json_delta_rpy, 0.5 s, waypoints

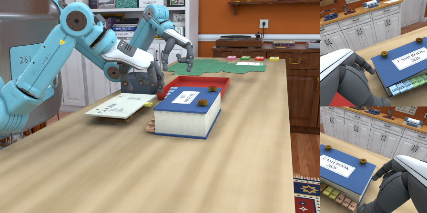R 577 -154 129, -1 47 -88, 100 0 0, 42, tips 15 8 125, 16 86 126, 6 44 74. L 575 156 128, -1 -47 -88, -100 0 1, 42, tips 15 -8 125, 15 -86 125, 6 -44 74. Base. Camera 865 -905 309, -30 91 -27, 95 31 -2

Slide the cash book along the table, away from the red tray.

{"right": {"position": {"x": 13.8, "y": 2.4, "z": -14.8}, "rotation": {"roll": 0.0, "pitch": 0.1, "yaw": 0.1}, "thumb": {"thumb_x": 0.0, "thumb_y": -0.1, "thumb_z": 0.0}, "index": {"index_x": 0.0, "index_y": 0.1, "index_z": 0.0}, "middle": {"middle_x": 0.0, "middle_y": 0.1, "middle_z": 0.5}}, "left": {"position": {"x": 9.1, "y": -1.3, "z": -8.2}, "rotation": {"roll": 0.0, "pitch": -0.1, "yaw": 0.0}, "thumb": {"thumb_x": 0.1, "thumb_y": 0.1, "thumb_z": 0.0}, "index": {"index_x": 0.0, "index_y": -0.1, "index_z": 0.0}, "middle": {"middle_x": 0.0, "middle_y": 0.0, "middle_z": 0.5}}, "base": {"forward": -0.2, "left": 0.0, "turn_left": 0.0}}
